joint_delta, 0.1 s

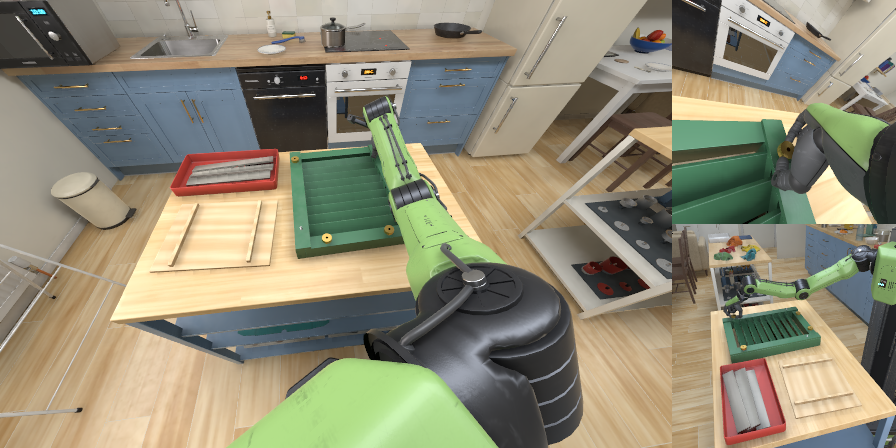R joints 49 37 56 -81 41, 605 -575 52, 0 0 -100, 43 -90 0, 13, tips 17 28 106, 18 67 108, 6 45 70, -10 41 62. Torso joints 642. Base. Head -35 52. Camera 112 -43 540, 51 -35 -79, -57 -82 0

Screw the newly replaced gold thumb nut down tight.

R500500500499500501t492500500i508499500m500500499r500500499 B500500500 E500500
